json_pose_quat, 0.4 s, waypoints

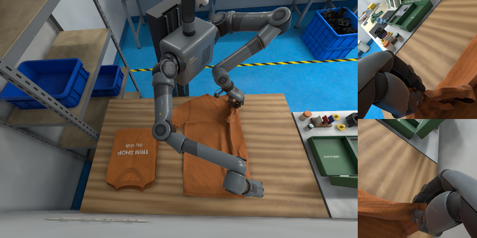R 703 -326 101, 2 2 -100, 83 56 3, 0, tips 18 48 119, 25 60 125, 6 56 124, -13 53 121. L 393 -3 133, 1 2 -100, -92 -40 -1, 0, tips 17 -47 119, 25 -60 124, 6 -61 124, -13 -55 121. Base. Camera 565 -567 957, -38 30 -87, 73 68 -8
{"right": {"position": [0.703, -0.326, 0.101], "rotation": [0.003, 0.467, 0.884, 0.014], "gripper": 0.000, "thumb": [0.018, 0.048, 0.119], "index": [0.025, 0.060, 0.125], "middle": [0.006, 0.056, 0.124], "ring": [-0.013, 0.053, 0.121]}, "left": {"position": [0.393, -0.003, 0.133], "rotation": [0.009, -0.836, 0.549, 0.001], "gripper": 0.000, "thumb": [0.017, -0.047, 0.119], "index": [0.025, -0.060, 0.124], "middle": [0.006, -0.061, 0.124], "ring": [-0.013, -0.055, 0.121]}, "base": [0.000, 0.000, 0.000]}

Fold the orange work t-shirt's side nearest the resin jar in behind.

{"right": {"position": [0.725, -0.315, 0.128], "rotation": [-0.001, 0.489, 0.872, 0.003], "thumb": [0.023, 0.075, 0.103], "index": [0.023, 0.035, 0.113], "middle": [0.006, 0.046, 0.118]}, "left": {"position": [0.417, 0.017, 0.167], "rotation": [0.001, -0.808, 0.590, 0.004], "thumb": [0.022, -0.074, 0.103], "index": [0.023, -0.038, 0.115], "middle": [0.006, -0.048, 0.119]}}
